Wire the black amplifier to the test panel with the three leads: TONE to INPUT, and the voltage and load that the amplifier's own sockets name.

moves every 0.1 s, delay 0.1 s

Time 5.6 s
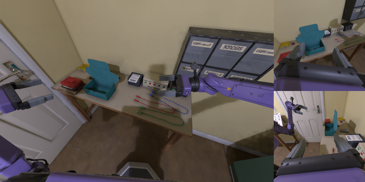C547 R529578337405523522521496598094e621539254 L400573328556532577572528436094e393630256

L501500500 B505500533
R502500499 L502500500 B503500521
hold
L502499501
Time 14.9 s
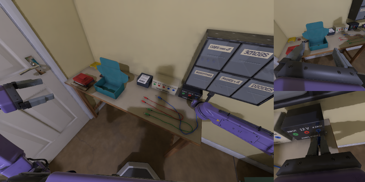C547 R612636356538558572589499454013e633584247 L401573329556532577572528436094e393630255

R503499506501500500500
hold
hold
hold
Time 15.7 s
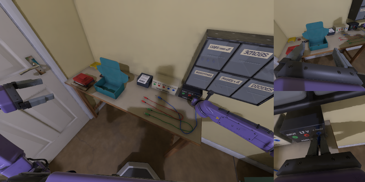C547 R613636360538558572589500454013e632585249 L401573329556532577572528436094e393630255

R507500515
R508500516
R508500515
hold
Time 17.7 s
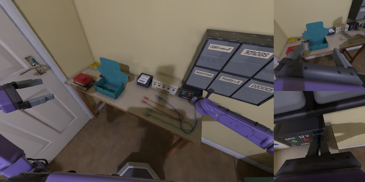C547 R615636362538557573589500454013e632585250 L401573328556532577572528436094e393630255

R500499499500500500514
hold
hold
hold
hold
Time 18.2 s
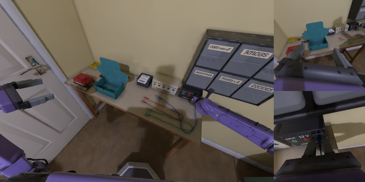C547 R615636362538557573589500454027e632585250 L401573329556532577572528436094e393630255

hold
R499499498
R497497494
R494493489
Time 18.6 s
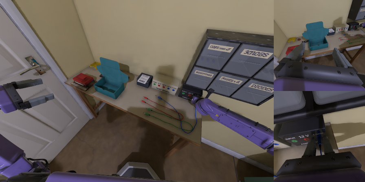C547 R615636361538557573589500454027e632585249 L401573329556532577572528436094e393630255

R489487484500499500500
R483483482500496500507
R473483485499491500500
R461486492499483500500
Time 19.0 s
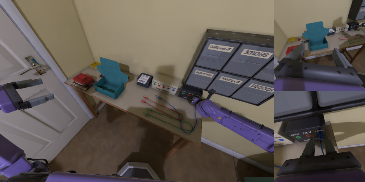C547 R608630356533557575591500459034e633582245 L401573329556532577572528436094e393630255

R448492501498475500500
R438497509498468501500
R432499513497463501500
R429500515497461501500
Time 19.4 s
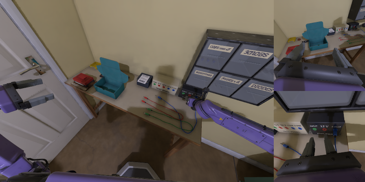C547 R587629359505560580600499495034e633582247 L401573329556532577572528436094e393630255

R429501515498460500500e494508522
R431502514498461500500e492510526
R436505513498464500500
R445509511499469500500
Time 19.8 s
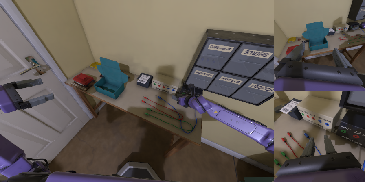C547 R567630363475562574594499533034e631585255 L401573329555532577572528436094e393630255

R459515510499478500500
R473517508500486500500
R485517506500493500500
R493513503
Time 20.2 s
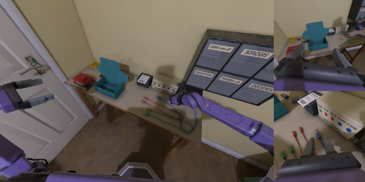C547 R556636366460563567585499552034e627587263 L401573328555532577572528436094e393630255

R498508501
hold
R500501500
hold
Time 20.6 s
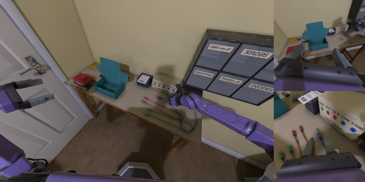C547 R555637366460562567585499552034e627588263 L401573329556532577572528436094e393630255

hold
R497504505
R494509510499500500500
R489517517
R486522522
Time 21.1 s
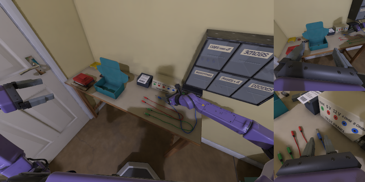C547 R553641370459563566585500552034e625589266 L401573329555532577572528436094e393630255

R486524522
R489521518
R493516511
R496511505
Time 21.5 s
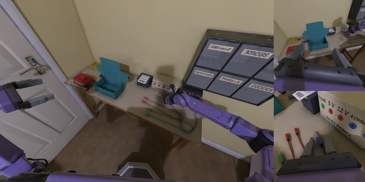C547 R550647376459563566585500552034e620593273 L401573328555532577572528436094e393630255

R499505502500500501500
R500502501500500501466
hold
hold
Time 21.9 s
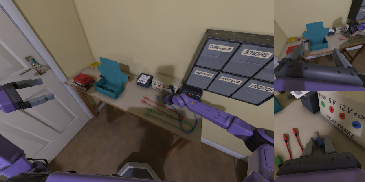C547 R549648376459563566585501552034e619594274 L401573329556532577572528436094e393630255

hold
hold
hold
hold
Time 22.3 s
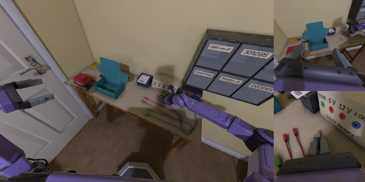C547 R549648376459563566585501552013e619594274 L401573329556532577572528436094e393630255

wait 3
R500500499
R500496499
R501491499
R502483499500501500500
R503477498500504499500e505495495
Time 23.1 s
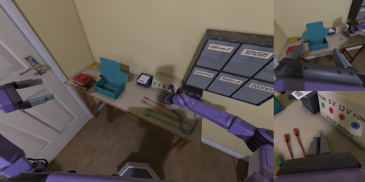C547 R550646376459563566585501552013e620593273 L401573329556532577572528436094e393630255

R505475497500510499500
R507477498500517500500
R510483500500526500500
R513488502500533500500
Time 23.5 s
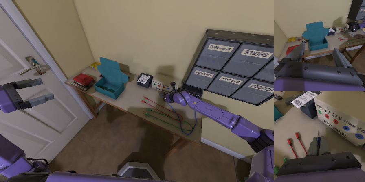C547 R552639375471563572593500537013e621592272 L401573329556532577572528436094e393630255

R514491502500538500500
R514493502501540500500
R514494501501541500500
R514496500501540500500e475504527
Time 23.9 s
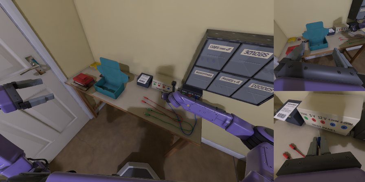C547 R557636376509563577599501488013e617593277 L401573329555532577572528436094e393630255

R514498500500535500500
R512500502500529499500
R510502503500521499500
R507503504500513499500
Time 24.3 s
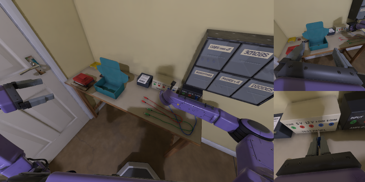C547 R561636376531563571591501459013e609594285 L401573329555532577572528436094e393630255

hold
R502501502
hold
hold
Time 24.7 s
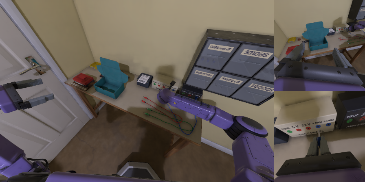C547 R562636377535563569589500454013e608594287 L401573329556532577572528436094e393630255

hold
R501500503500501500500
R503500506
R505500509
R507500511
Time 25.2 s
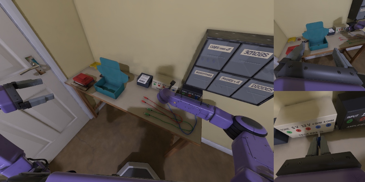C547 R563636378536563569589500454013e607594287 L401573329556532577572528436094e393630255

R507500512
R506500511
R504500509
R503500507
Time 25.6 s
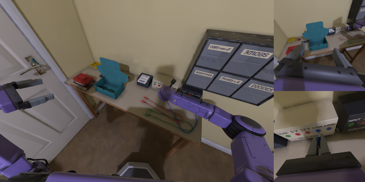C547 R565636382536563569589500454013e607594288 L401573329556532577572528436094e393630255

hold
hold
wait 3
R502500504499500500500
R504499507
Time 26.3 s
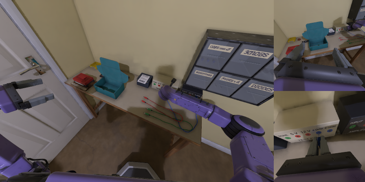C547 R565636383536563569589500454013e606594288 L401573329556532577572528436094e393630255

R505499509
R506500511
R506500512
R507500512
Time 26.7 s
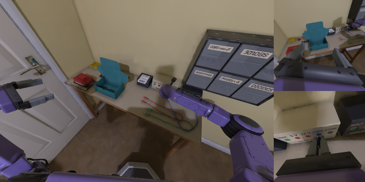C547 R567636386536564568589500454013e605594289 L401573329556532577572528436094e393630256

R508500514
R509500516
R507500513
hold
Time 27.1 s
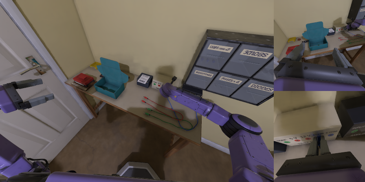C547 R568636388536565568589500454013e605594290 L401573329556532577572528436094e393630256

hold
hold
R502500503502500499500
R500500499
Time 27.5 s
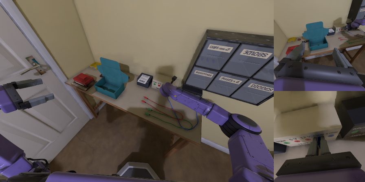C547 R568636389536565567589500454013e605594290 L401573329556532577572528436094e393630256

R499500498
hold
hold
hold
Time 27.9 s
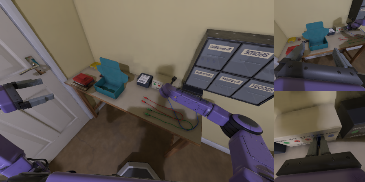C547 R568636387536563569589500454013e605594289 L401573328556532577572528436094e393630255

R499500498500500500514
hold
hold
hold
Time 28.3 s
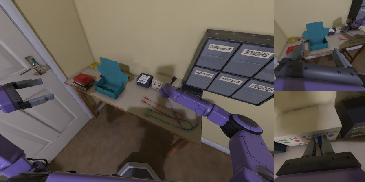C547 R567636387536563569589500454027e605594289 L401573329556532577572528436094e393630255

hold
hold
R500498498
R498495495
R494490489
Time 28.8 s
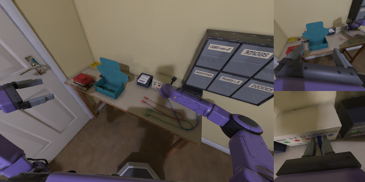C547 R567636387536563569589500454027e606593289 L401573329556532577572528436094e393630255

R490485483500498500500
R485483479500494500507
R479484479500487500500e514498489
R474487482501478500500
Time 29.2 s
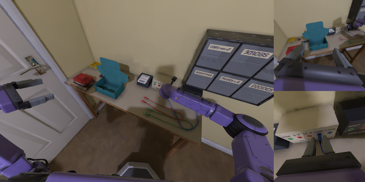C547 R563631380532563571591500459034e609591287 L401573329556532577572528436094e393630255

R470492487501470500500
R468497490502464500500
R466500492502460500500
R465500492502458500500
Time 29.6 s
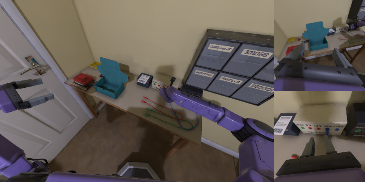C547 R554629377508562578600500490034e615592280 L401573329556532577572528436094e393630255

R464500491502457501500
R464501489502457501500
R465501488502457502500e508496491
R467502488502459502500e503494498
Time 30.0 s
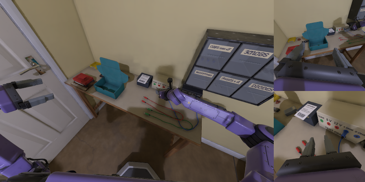C547 R541629374470561573592499539034e619591275 L401573329556532577572528436094e393630255

R470504489502462502500e499498502
R475508491502468502500e495501506
R480513494502476502500e493505507
R487517497501485502500
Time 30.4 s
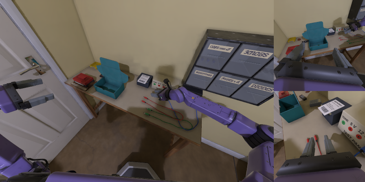C547 R532631370441559555568499573034e618591277 L401573329556532577572528436094e393630255

R493517499
R497513499500497501500
hold
hold
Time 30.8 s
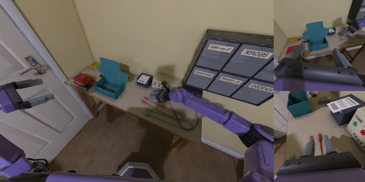C547 R529637370435558550561500579034e617593277 L401573329556532577572528436094e393630255

hold
hold
R496504503500500500496
R491509506
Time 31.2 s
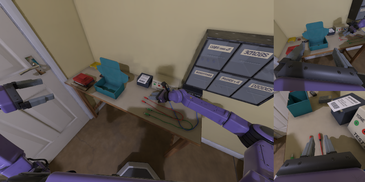C547 R528638370435558550561500579030e616593278 L401573329556532577572528436094e393630255

R484517511
R480523514
R480524513
R485522510
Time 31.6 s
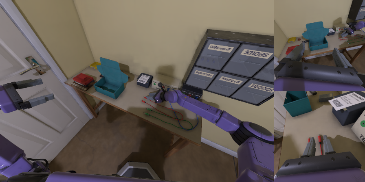C547 R523644374435558550561500579030e611597283 L401573328555532577572528436094e393630255

R491516506500501500500
R495510504
R498505502
R499502500500500500470
